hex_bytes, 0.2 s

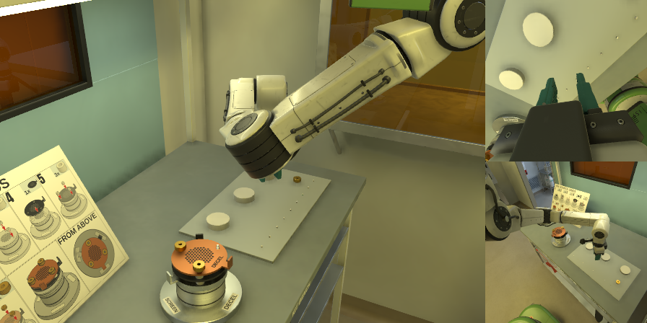R 69 573 1056, 0 100 -1, 94 0 35, 35. Base. Camera 688, 0 45 89, 100 0 0

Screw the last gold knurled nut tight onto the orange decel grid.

8F59508387FD808640A10800800800
